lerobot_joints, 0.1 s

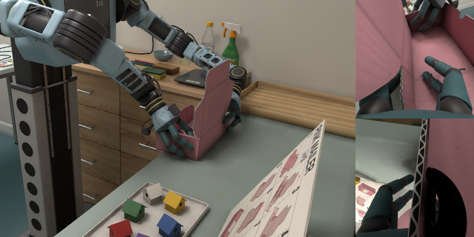R joints 91 14 -127 109 29 -76 23, 493 -43 833, 74 -5 -67, -5 99 -13, 22, tips 19 -9 130, 19 30 130, -19 16 131, -19 -8 130. L joints 35 48 -48 76 122 -63 -16, 505 167 836, 10 -87 -48, -97 3 -26, 37, tips 19 27 131, 19 -26 131, -19 -27 131, -19 25 131. Torso joints 681. Base. Camera 903 -867 1313, -44 81 -39, 87 49 5
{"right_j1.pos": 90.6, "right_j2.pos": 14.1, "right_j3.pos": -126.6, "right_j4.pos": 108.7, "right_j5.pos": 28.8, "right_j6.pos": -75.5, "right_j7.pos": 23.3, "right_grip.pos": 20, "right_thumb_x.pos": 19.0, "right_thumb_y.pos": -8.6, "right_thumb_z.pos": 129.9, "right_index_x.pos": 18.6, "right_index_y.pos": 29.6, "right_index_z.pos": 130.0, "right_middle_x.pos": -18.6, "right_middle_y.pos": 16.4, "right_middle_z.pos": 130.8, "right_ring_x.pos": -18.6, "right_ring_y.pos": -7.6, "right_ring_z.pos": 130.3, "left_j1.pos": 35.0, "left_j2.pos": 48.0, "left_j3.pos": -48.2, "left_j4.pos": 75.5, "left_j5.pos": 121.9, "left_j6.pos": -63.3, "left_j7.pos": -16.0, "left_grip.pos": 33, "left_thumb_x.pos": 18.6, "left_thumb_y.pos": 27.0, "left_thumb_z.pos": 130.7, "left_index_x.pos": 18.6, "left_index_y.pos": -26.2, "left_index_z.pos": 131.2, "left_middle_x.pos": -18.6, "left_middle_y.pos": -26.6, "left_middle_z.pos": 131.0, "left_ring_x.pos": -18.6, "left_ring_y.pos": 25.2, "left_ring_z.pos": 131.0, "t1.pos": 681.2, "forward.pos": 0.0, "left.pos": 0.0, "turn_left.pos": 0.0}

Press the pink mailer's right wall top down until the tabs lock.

{"right_j1.pos": 88.0, "right_j2.pos": 11.3, "right_j3.pos": -129.1, "right_j4.pos": 106.1, "right_j5.pos": 24.8, "right_j6.pos": -78.7, "right_j7.pos": 25.9, "right_grip.pos": 18, "right_thumb_x.pos": 18.2, "right_thumb_y.pos": -8.2, "right_thumb_z.pos": 130.2, "right_index_x.pos": 18.6, "right_index_y.pos": 27.7, "right_index_z.pos": 130.5, "right_middle_x.pos": -18.6, "right_middle_y.pos": 14.7, "right_middle_z.pos": 130.0, "right_ring_x.pos": -18.6, "right_ring_y.pos": -5.6, "right_ring_z.pos": 130.1, "left_j1.pos": 34.5, "left_j2.pos": 47.1, "left_j3.pos": -48.5, "left_j4.pos": 74.2, "left_j5.pos": 121.4, "left_j6.pos": -62.9, "left_j7.pos": -17.5, "left_grip.pos": 19, "left_thumb_x.pos": 18.2, "left_thumb_y.pos": 27.8, "left_thumb_z.pos": 131.4, "left_index_x.pos": 18.6, "left_index_y.pos": -17.8, "left_index_z.pos": 129.0, "left_middle_x.pos": -18.6, "left_middle_y.pos": -26.5, "left_middle_z.pos": 130.6, "left_ring_x.pos": -18.6, "left_ring_y.pos": 51.4, "left_ring_z.pos": 132.0, "t1.pos": 678.4, "forward.pos": 0.0, "left.pos": 0.1, "turn_left.pos": 0.0}
